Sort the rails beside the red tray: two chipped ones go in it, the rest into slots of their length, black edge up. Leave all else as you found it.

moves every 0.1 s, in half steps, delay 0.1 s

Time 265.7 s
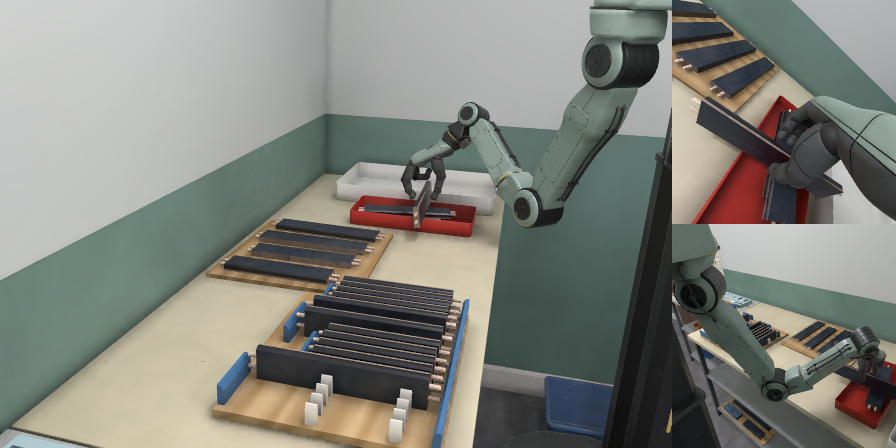C519 R566629695500600500403500526042t520525648i531586650m508587650r487548580e628615625

R500500500
hold
hold
hold
hold
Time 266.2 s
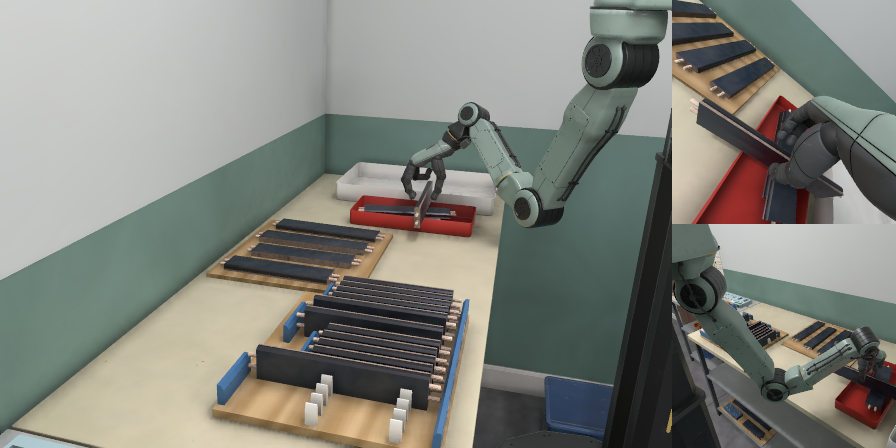C519 R566629695500600500403500526042t520525648i531586650m508587650r487548580e628615625

hold
hold
hold
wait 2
R505500497t500503500i500497500m500497500
R507500496t500506500i500494500m500494500
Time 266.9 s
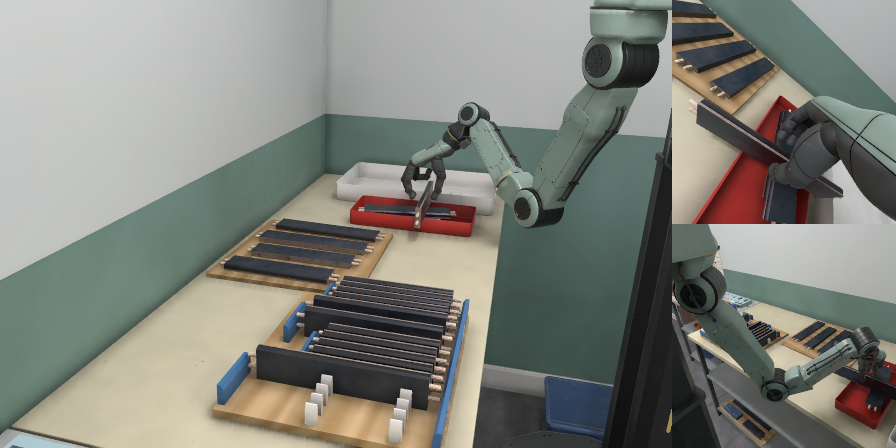C519 R566629695500600500403500526042t520525648i531586650m508587650r487548580e628615625

R505500497t500509500i500491500m500491500
Rt500511500i500490500m500489500
Rt500510500i500489500m500489500
Rt500509500i500495500m500495500
Rt500502500i500495500m500495500
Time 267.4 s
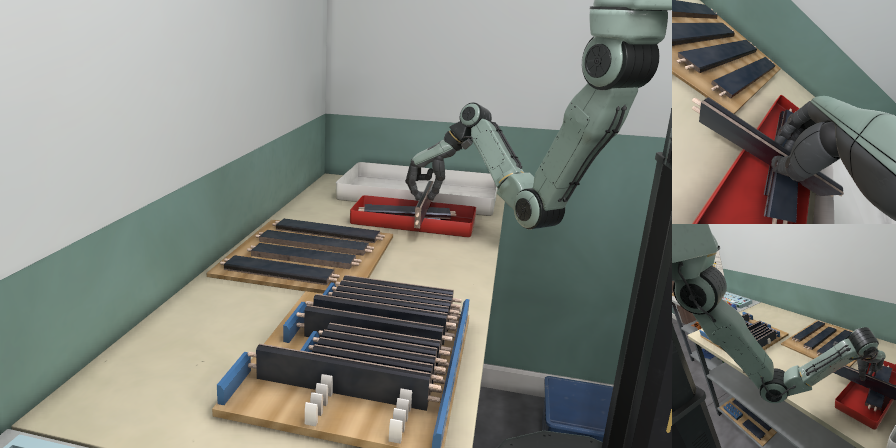C519 R567629695500600500403500526015t520539649i531572650m508572650r487548580e628616625

Rt500503499i499497499m500497499
Rt501514495i498492497m499492496r500500497
Rt503526490i498488495m499488494r500500496
Rt503523491i499490496m499490495
Rt503523492i499488496m499489495r500500497
